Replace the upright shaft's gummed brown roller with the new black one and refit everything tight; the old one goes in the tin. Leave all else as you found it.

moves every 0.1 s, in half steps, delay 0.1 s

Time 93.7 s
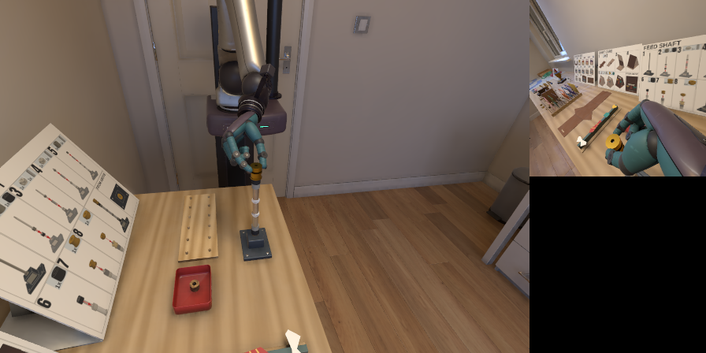C533 R497574375544558431416500446010t515528624i516562625m507544573r490540564l478539558e477472468

R500498503500516500500t505541480i508462478m500500497r500500497l501501497
R500498503500522500500m500500497r500500497
R501498504500526500500m500500497r500500497l501500498
R501500504499528501500m500500497r500500497l500500498
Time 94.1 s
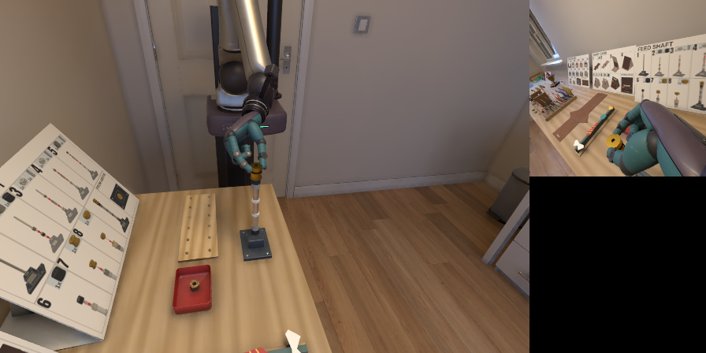C533 R497574375536558427410500456008t513530624i516562625m507544569r490540561l479540555e479472467

R501500504499528501500
R501500504499528501500m500500497r500501497l500500498
R500500503500528500500
R500500503500528500500t508539481m500500497l500501498
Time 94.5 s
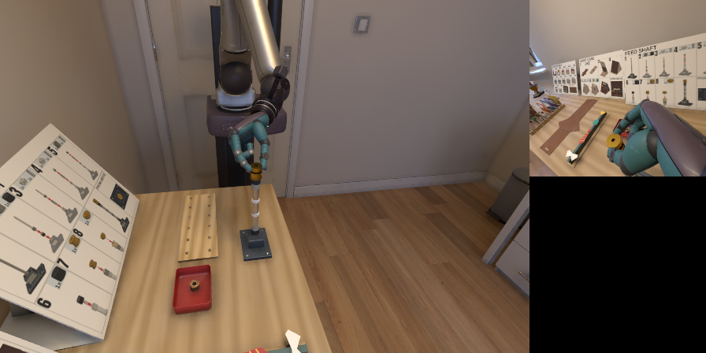C533 R498574375525557422405500470008t513530624i516562625m507544566r490541558l479540553e482473463

R501500504500530500500m500500497r499501498
R501500504500530500500
R503500503500530500500
R501500501500528500500m500501499r500502499l500501499
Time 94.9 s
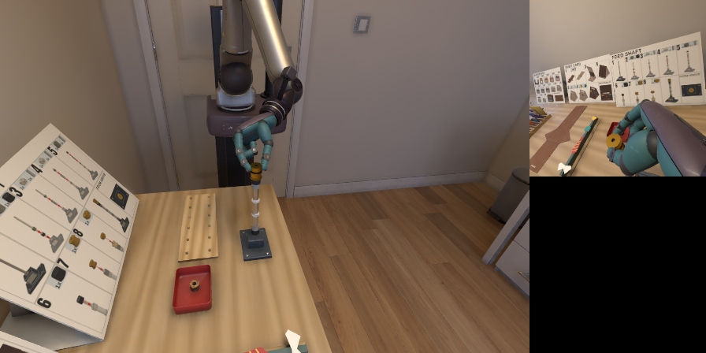C533 R498574375514557419401500483008t513530624i516562625m507544563r490542556l478541552e485475460

R501500501500528500500
R500500503500528500500
R500500503500522500500
hold
